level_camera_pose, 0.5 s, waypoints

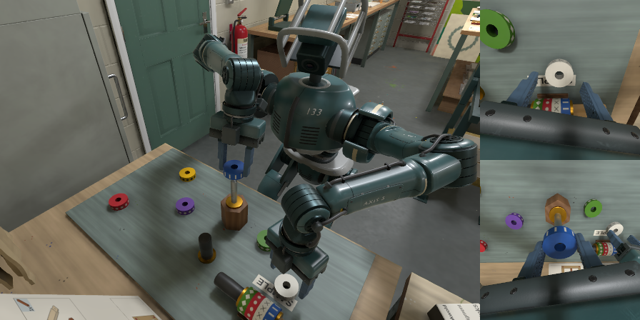R -12 395 478, -8 98 -16, 92 1 -39, 50. L 103 532 289, -1 100 0, 62 0 -79, 70. Base. Camera 1456, 0 62 79, 100 0 0
R497599370492598484592501461050 L526633322499600500562500421070 B500500500

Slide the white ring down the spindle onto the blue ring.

R497605370493599485592501461046 L526641322499600500562500421064
